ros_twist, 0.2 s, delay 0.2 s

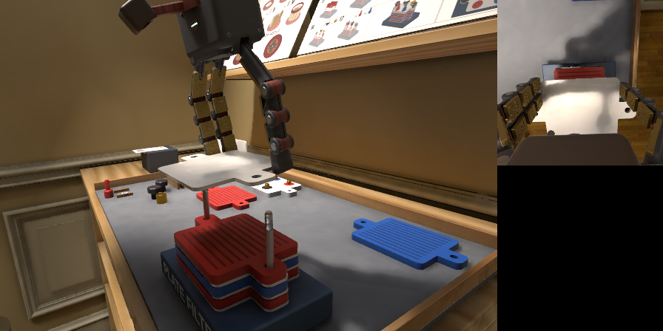R 484 9 180, 18 0 -98, 16 -99 3, 119. Camera 350 -313 252, 38 90 -23, 92 -39 -4

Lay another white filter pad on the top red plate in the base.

twist: {linear: {x: 0.052, y: 0.012, z: -0.045}, angular: {x: 0.05, y: 0.13, z: 0.00}}
gripper: {position: 0.115}
